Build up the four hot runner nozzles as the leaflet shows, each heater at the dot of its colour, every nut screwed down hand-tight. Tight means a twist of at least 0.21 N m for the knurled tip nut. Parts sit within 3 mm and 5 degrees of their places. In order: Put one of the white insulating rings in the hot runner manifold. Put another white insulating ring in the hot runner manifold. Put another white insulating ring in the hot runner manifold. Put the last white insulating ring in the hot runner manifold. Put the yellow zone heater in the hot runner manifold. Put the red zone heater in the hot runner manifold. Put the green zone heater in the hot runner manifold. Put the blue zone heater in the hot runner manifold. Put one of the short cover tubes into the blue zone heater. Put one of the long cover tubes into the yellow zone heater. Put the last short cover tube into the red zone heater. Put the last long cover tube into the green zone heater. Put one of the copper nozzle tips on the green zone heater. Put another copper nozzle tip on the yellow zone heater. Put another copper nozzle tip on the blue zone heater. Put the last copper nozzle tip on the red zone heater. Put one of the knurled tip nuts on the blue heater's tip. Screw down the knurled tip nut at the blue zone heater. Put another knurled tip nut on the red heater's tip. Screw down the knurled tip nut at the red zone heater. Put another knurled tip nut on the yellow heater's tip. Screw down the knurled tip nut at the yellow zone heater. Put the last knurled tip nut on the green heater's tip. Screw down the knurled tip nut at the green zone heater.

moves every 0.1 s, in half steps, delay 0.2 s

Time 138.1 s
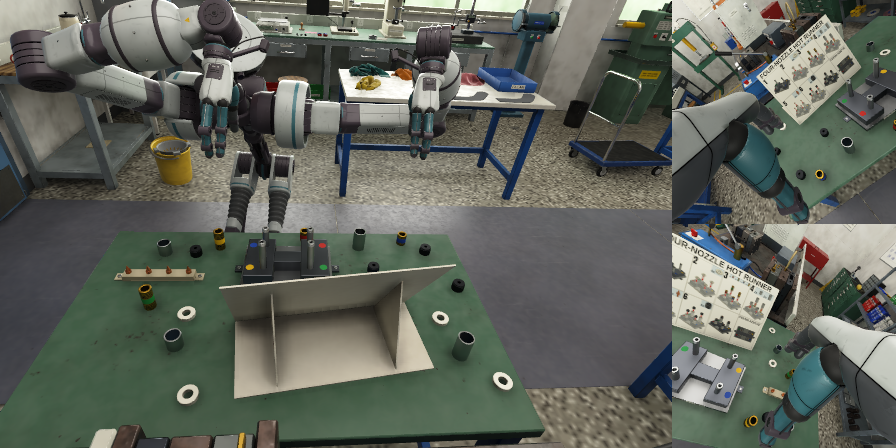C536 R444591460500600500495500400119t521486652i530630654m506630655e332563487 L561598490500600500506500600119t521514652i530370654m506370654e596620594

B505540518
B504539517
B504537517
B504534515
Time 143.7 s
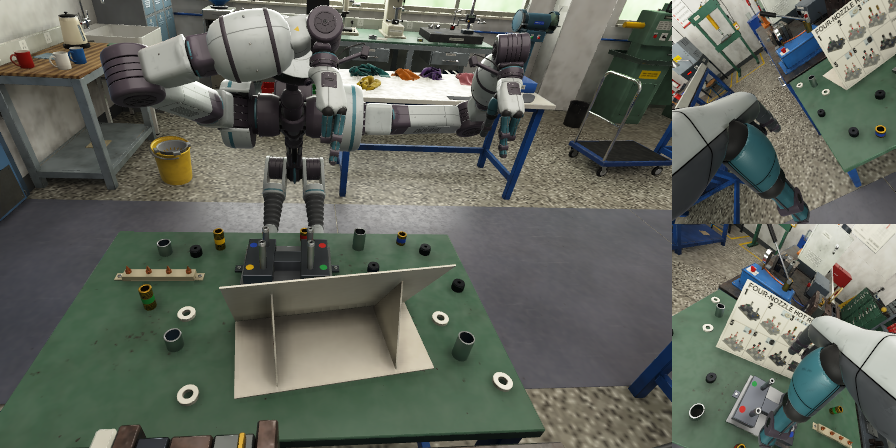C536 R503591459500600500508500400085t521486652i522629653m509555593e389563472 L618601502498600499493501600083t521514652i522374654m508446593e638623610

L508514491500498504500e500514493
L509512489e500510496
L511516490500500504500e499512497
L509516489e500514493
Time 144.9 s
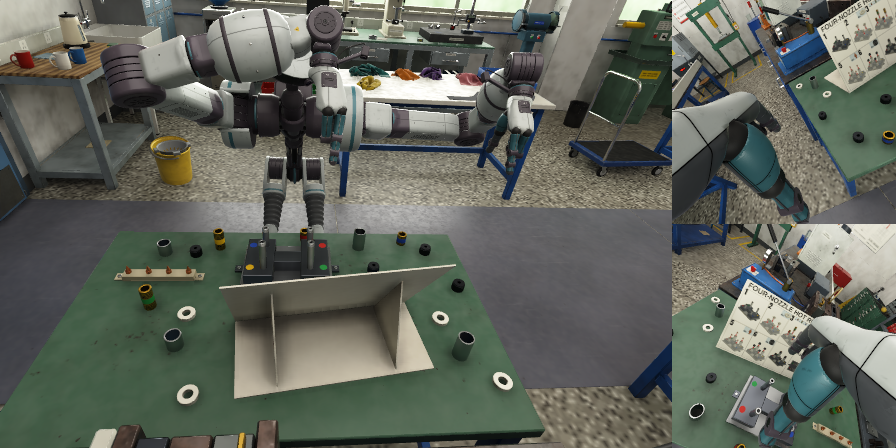C536 R503591459500600500508500400085t521486652i522629653m509555593e389564471 L623610495490599498493502600083t521514652i522374654m508446593e638632606

L506524478500502504500e501518484
L505520477499502506500e501518484
L505524477e500520481
L504522474498502503500e500520481
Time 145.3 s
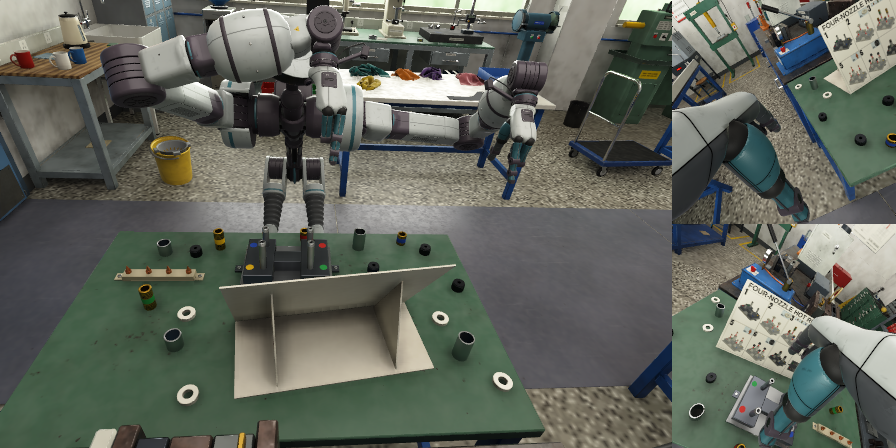C536 R503591459500600500508500400085t521486652i522629653m509555593e389564471 L624614490487599497494502600083t521514652i522374654m508446593e638635603

L502522473498502503500e500518481
L501524472498504503500e500518481
L499522471e500516481
L498522468499502502500e500514477
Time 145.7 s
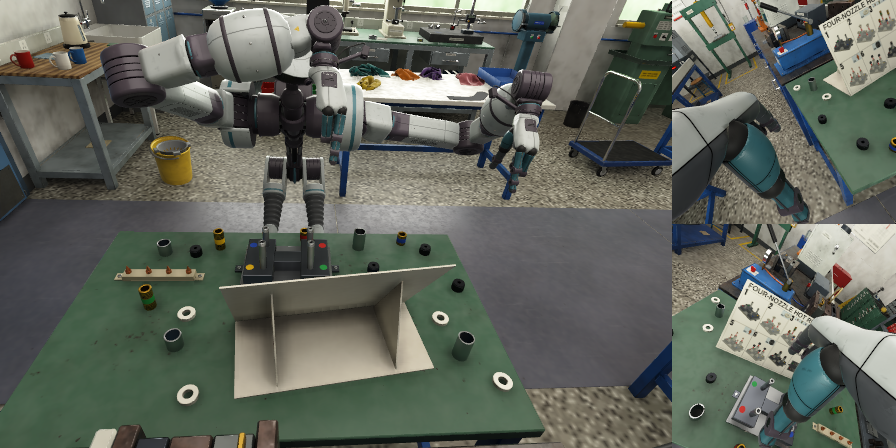C536 R503591459500600500508500400085t521486652i522629653m509555593e389564471 L625619485484599497496502600083t521514652i522374654m508446593e638639599

L496522469501504503500e501514472
L496522469500504504500e500516474
L495522466498504503500e499516478
L495522466e499514478
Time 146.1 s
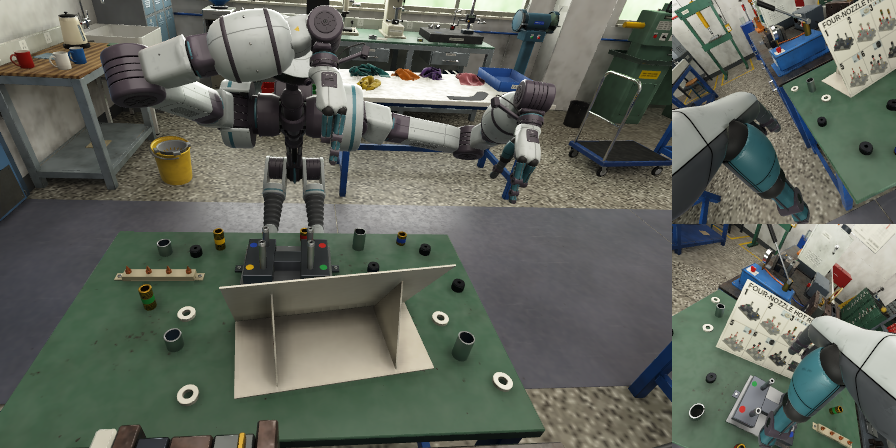C536 R503591459500600500508500400085t521486652i522629653m509555593e389564471 L624623479482598497498503600083t521514652i522374654m508446593e638642595

L493518465499504502500e500514474
L490518466500504500500e500512469
L489518465500504500500e499510467
L489518465500504500500e499510471
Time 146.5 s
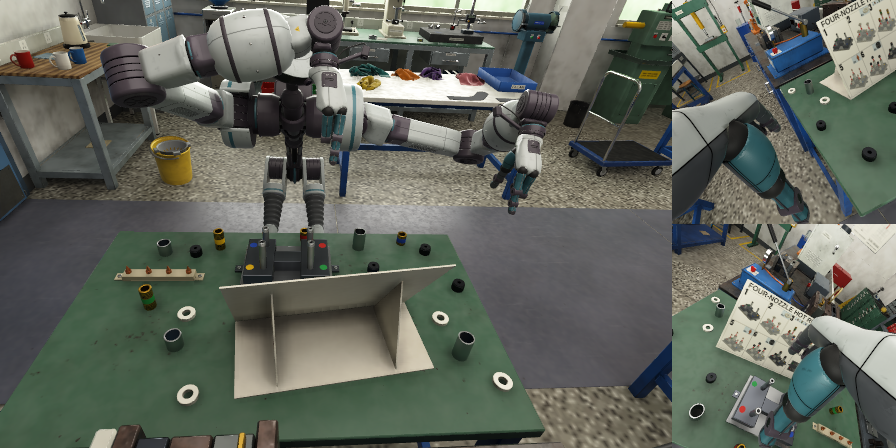C536 R503591459500600500508500400085t521486652i522629653m509555593e389564471 L623627473480598497500503600083t521514652i522374654m508446593e638644590

L490516463497504501500e499508476
L489516465497506501500e499506471
L487514464498506499500e499506471
L487512464e498506468
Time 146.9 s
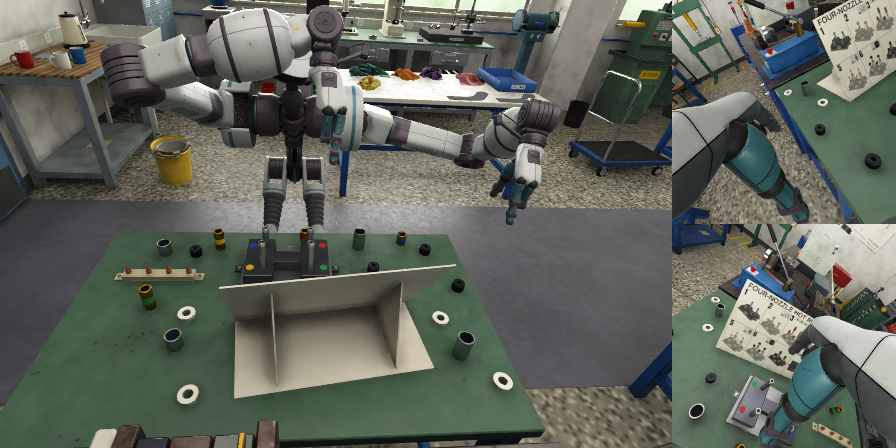C536 R503591459500600500508500400085t521486652i522629653m509555593e389564471 L621631465480598498503503600083t521514652i522374654m508446593e638646584

L487512464498504499500e498502468
L486512466498504499500e498506473
L486510466499504497500e499502471
L485508467499504497500e498498468
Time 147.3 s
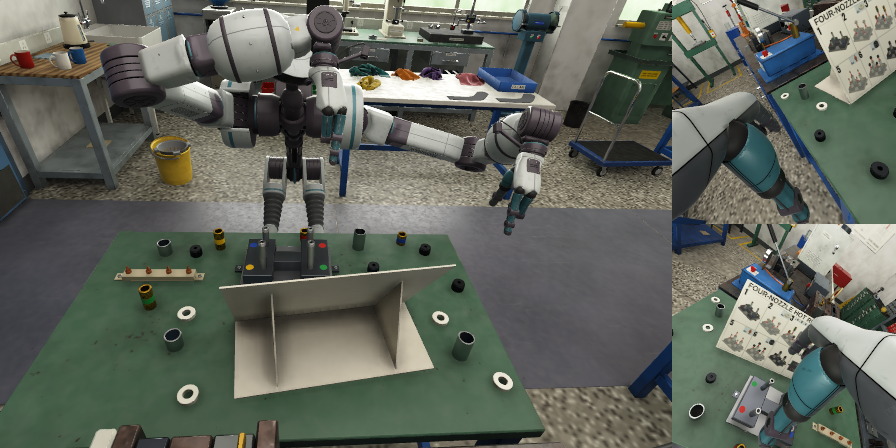C536 R503591459500600500508500400085t521486652i522629653m509555593e389564471 L618633458480598498507503600083t521514652i522374654m508446593e638646578

L485508467499504497500e498500473
L485508467499504497500e498498473
L487508468499504497500e498496473
L487506468499504497500e499494476
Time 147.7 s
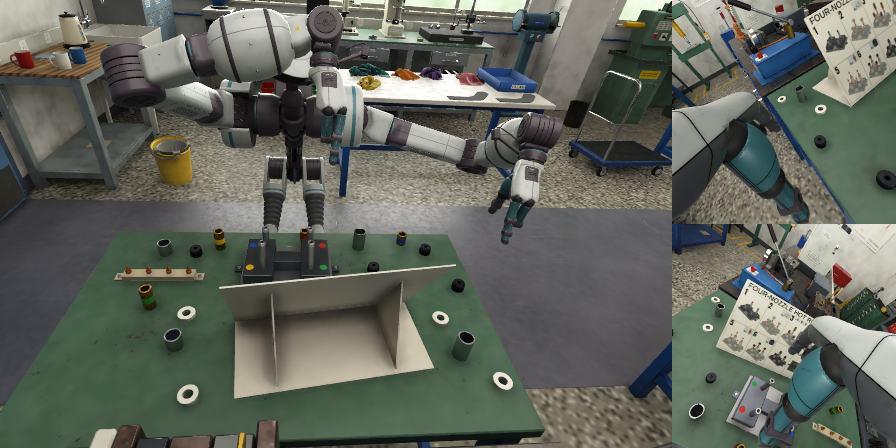C536 R503591459500600500508500400085t521486652i522629653m509555593e389564471 L615635451482598499510503599083t521514652i522374654m508446593e638645572

L487506471498504496500e499492476
L487504471499504494500e499492478
L489502472499504494500e499490478
L488502474499504497500e499488478
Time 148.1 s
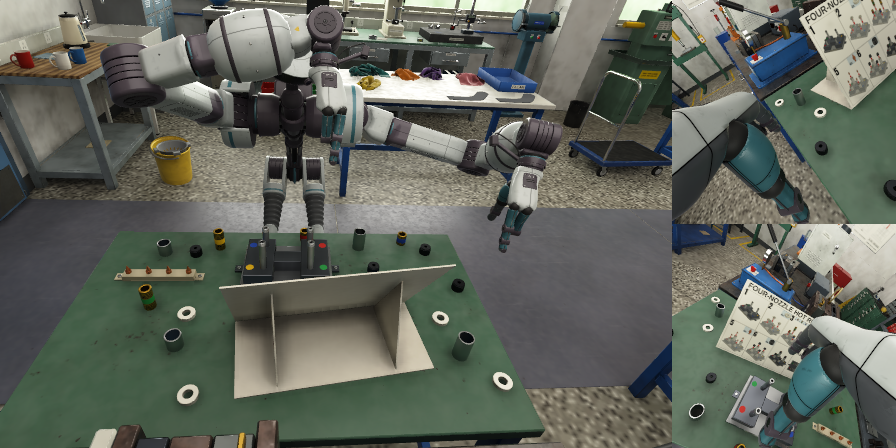C536 R503591459500600500508500400085t521486652i522629653m509555593e389564471 L613637445484599500513502599083t521514652i522374654m508446593e637644566

L489504477499504497500e499490483
L490502478499502494500e499488486
L492500479499502494500e499488486
L492500479500502496500e499488486
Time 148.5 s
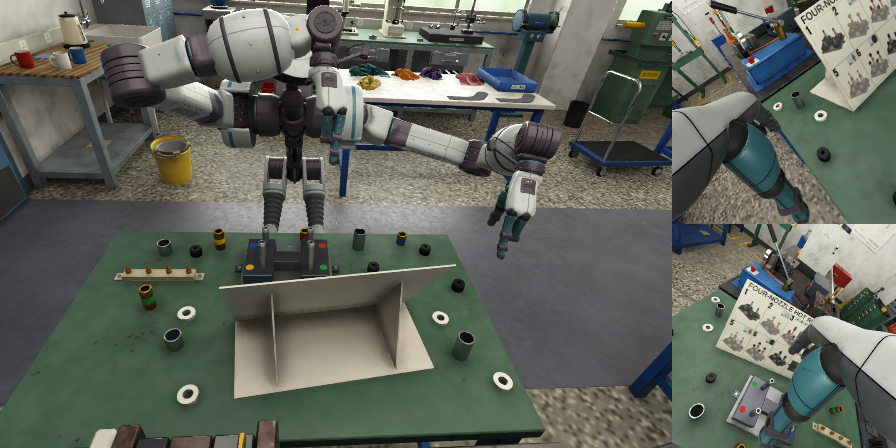C536 R503591459500600500508500400085t521486652i522629653m509555593e389564471 L611637440487599500516502599083t521514652i522374654m508446593e637642561

L492500479500502496500e499486486
L494500480499502494500e500484488
L494500482499502494500e500486488
L495500485e500488488
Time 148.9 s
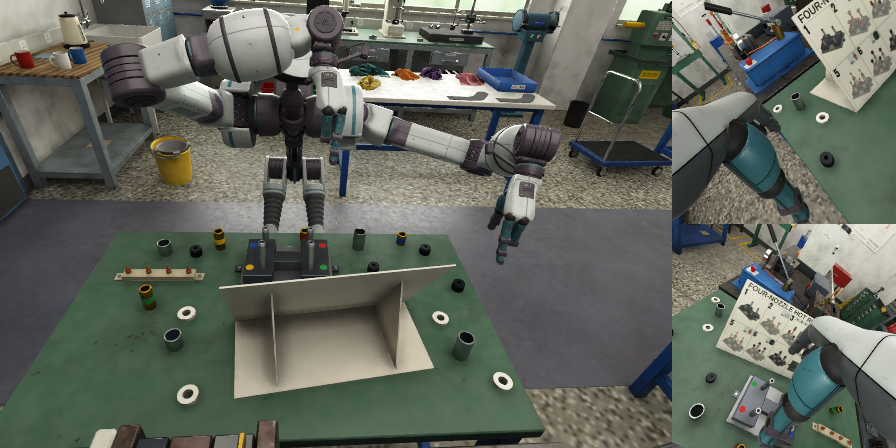C536 R503591459500600500508500400085t521486652i522629653m509555593e389563471 L609638435491600500518501598083t521514652i522374654m508446593e637639558

L495500485499502497500e499490490
L497498486500502496500e499488490
L497498486499502494500e500488493
L498500487e500490493
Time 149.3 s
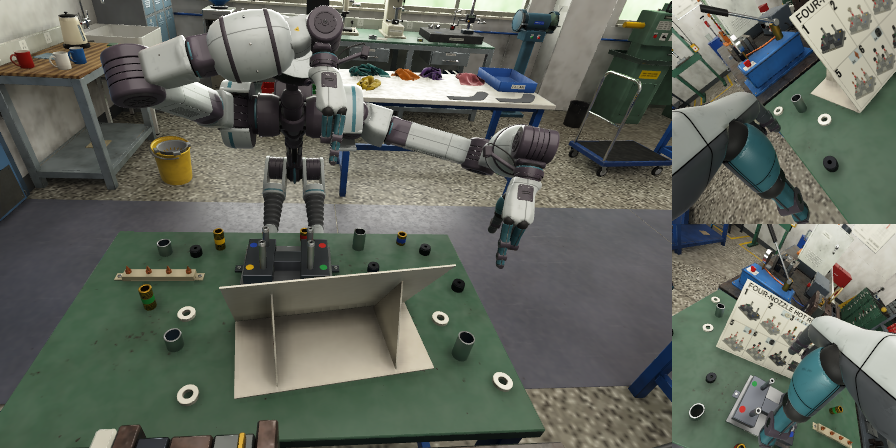C536 R503591459500600500508500400085t521486652i522629653m509555593e389564471 L608638432494600500519501598083t521514652i522374654m508446593e637637555

L497500489499502497500e500488493
L499498490499502497500e500488493
L498498492e500490493
L498498492499500497500e500492496
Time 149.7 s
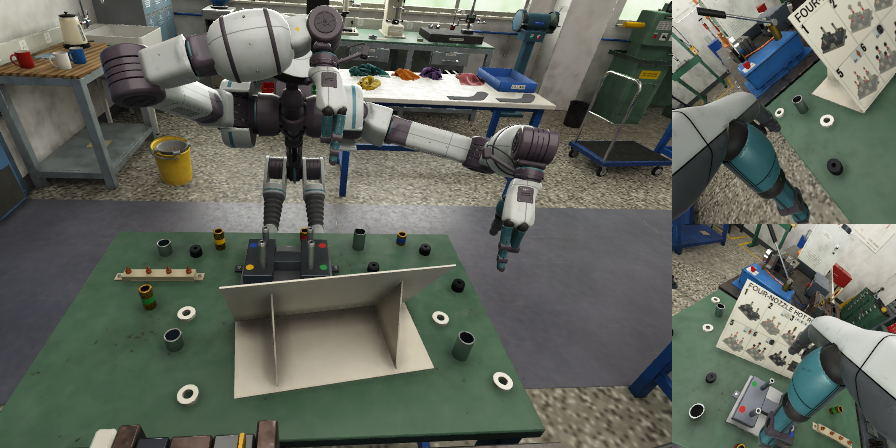C536 R503591459500600500508500400085t521486652i522629653m509555593e389563471 L608637429496600500520501598083t521514652i522374654m508446593e636634553

L500498493499500497500e500492496
L499500494499500497500e500490496
L500500496499500497500
L499500497
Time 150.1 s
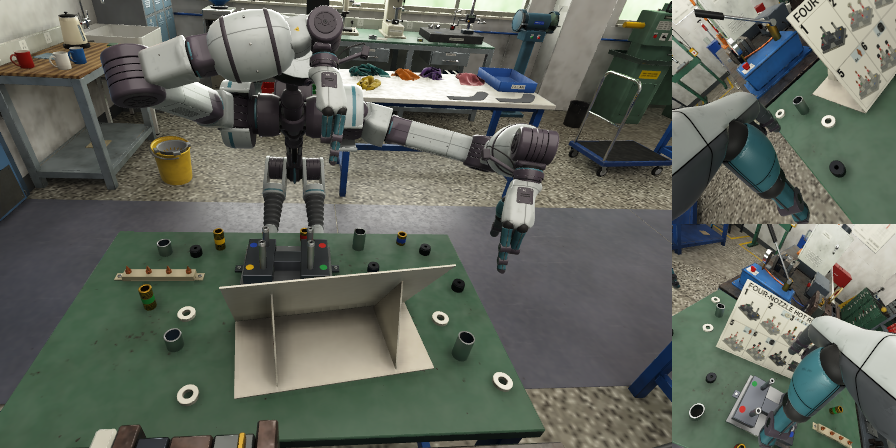C536 R503591459500600500508500400085t521486652i522629653m509555593e389564471 L607637428498600500521500598083t521514652i522374654m508446593e636633552

L499498497
hold
L501500498
L501500498501500498500
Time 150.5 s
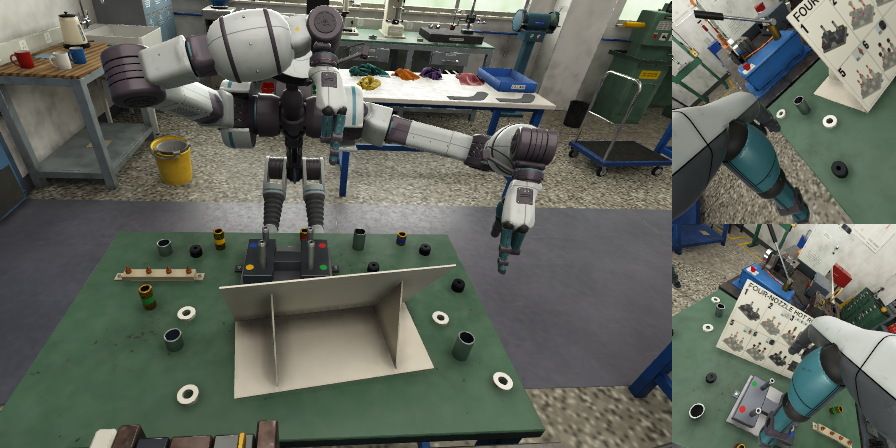C536 R503591459500600500508500400085t521486652i522629653m509555593e389564471 L607637427500600500521500598083t521514652i522374654m508446593e636632551

hold
hold
hold
hold
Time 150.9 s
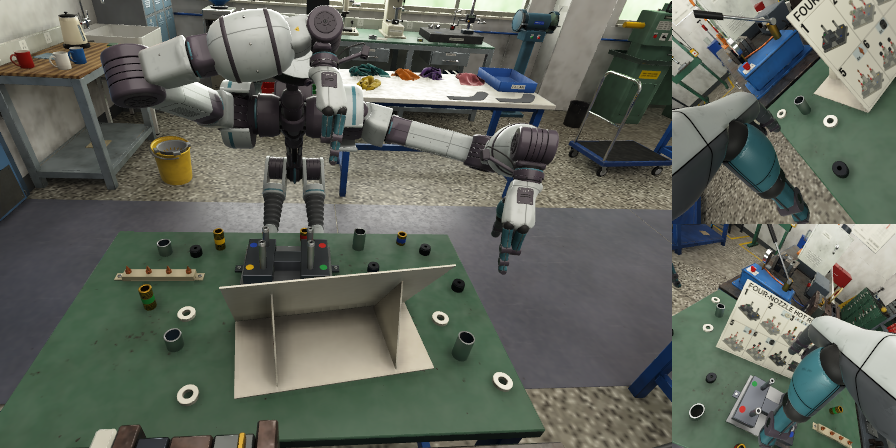C536 R503591459500600500508500400085t521486652i522629653m509555593e389564471 L608637427500600500521500598083t521514652i522374654m508446593e636632551

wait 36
R488508488t500502501i500491502 L498508485500502500500t500498501i499503501
R475518475t500506501i500487502 L497516467500504500500t500495501i499506500
R457534455t500509501i500486501e452530498 L492530441500506500500t500491501i500509500e483514452
R445548440t500511501i500488500e438542497 L490540421500508500500t500489501i500509499
R434554431t500511501i500490500e427550500 L489546407500510500500t500488501
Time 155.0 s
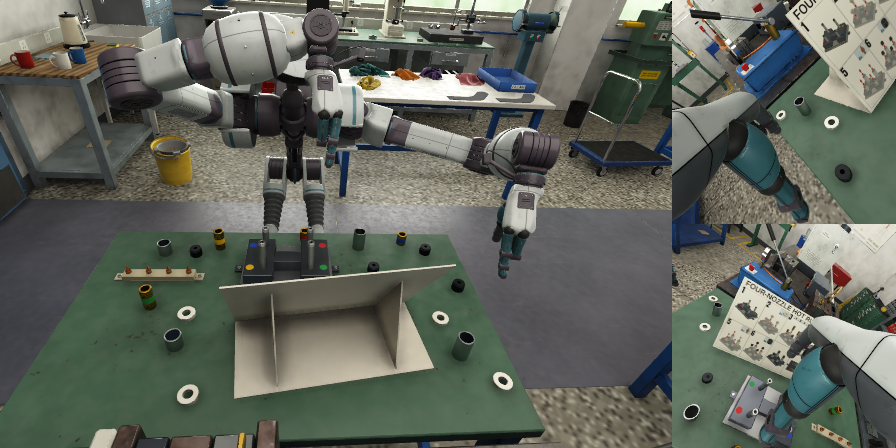C536 R500593456500600499508499400077t521489652i522619655m509555593e387566471 L607639423500600500523500597077t521511652i521381656m508446593e635633548

R429556428i500490497e428554503 L490548402498510499500i500505499
R429554428t500504499i500489492e428552507 L491548400498510499500t500496498i500507500
R431556429t500506499i502490486 L490548402498510499500t500494499i500510496
R431556429t500509500i501496492 L488546401498510499500t500492499i501511490
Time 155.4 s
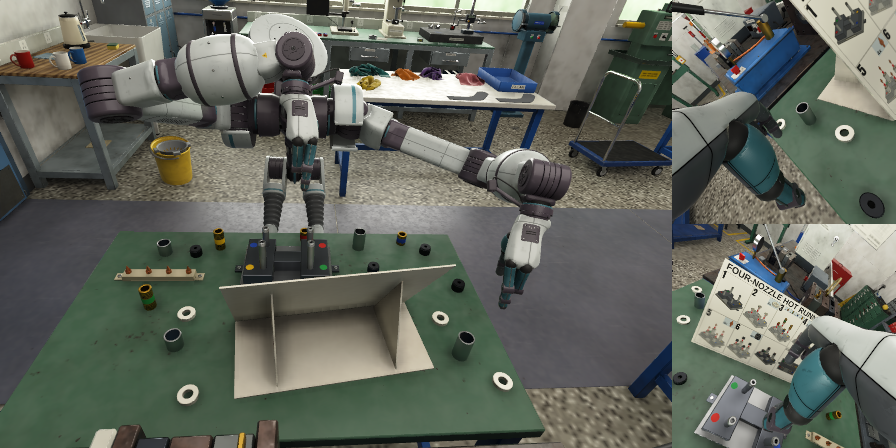C536 R487604442500600500508500400057t522502654i522604653m509555593e373575471 L605648404500600500529500596060t522498654i521390654m508446593e629638532

R429558428t500509498i501497492 L489548399498510499500t500491498i502510485
R427556427t500509493i501497495 L489548399497510498500t500490493i501504492
R429556428t502511485i501497495e444544519 L490548402497510498500t502489485i502503492
R431556429t502511488i500498500e447538521 L491542412497508498500t502489489i500501500
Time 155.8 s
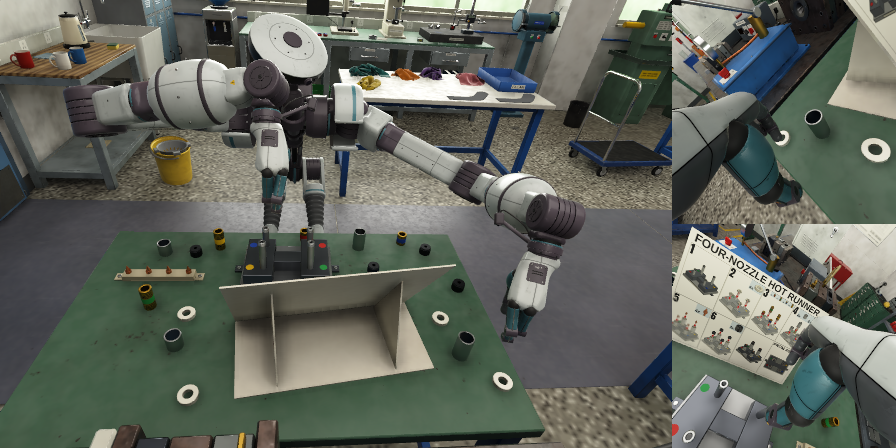C536 R473615428500600500508500400043t522512653i523595640m509555593e360586473 L603658384499600501536500593042t522488652i523405642m508446593e617641514

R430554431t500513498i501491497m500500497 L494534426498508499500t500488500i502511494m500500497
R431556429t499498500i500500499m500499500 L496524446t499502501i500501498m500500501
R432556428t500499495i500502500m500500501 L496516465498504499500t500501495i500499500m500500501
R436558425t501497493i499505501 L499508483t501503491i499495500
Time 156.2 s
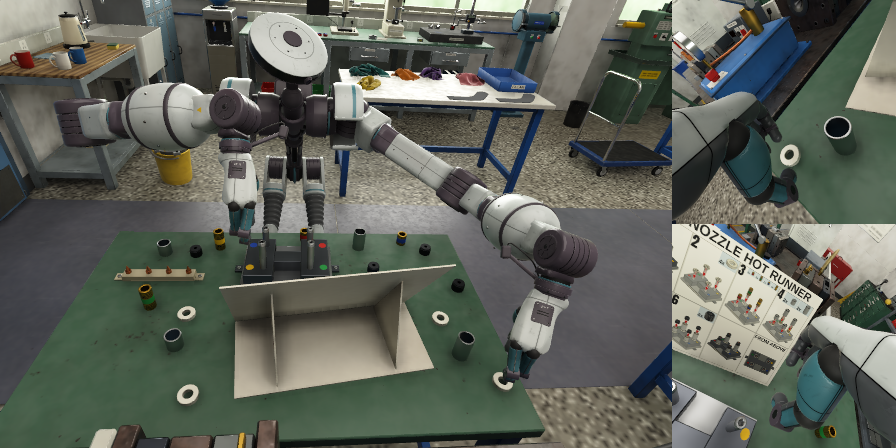C536 R458626413500600500508500400025t523526642i525588636m509555592e350595477 L601666367498600500542500591025t523474643i525411637m508446591e603640498

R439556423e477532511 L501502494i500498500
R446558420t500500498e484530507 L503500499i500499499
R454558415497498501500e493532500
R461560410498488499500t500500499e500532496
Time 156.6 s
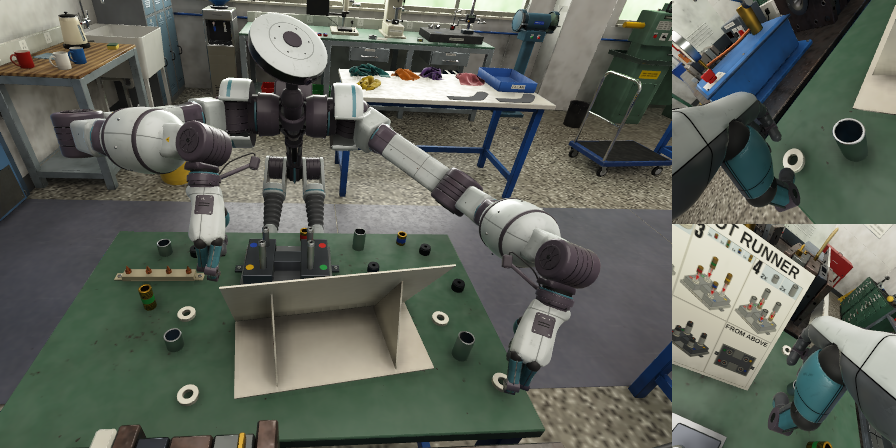C536 R445638398500600500508500400030t524523636i524593637m509555593e343603480 L601667363499600500543501590030t524477635i524407637m508446593e598638493

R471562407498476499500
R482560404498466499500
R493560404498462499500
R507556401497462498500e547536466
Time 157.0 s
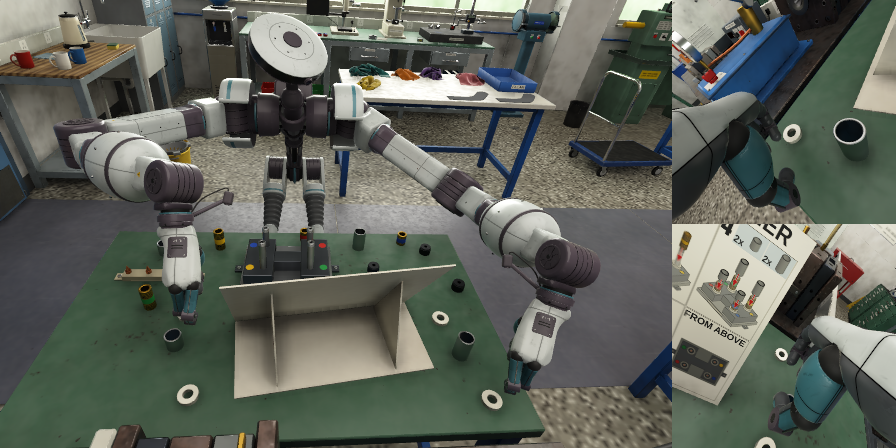C536 R438650379500600500519500402030t524523635i524593637m509555593e343610479 L601667363499600499543501590030t524477635i524407637m508446593e599638493

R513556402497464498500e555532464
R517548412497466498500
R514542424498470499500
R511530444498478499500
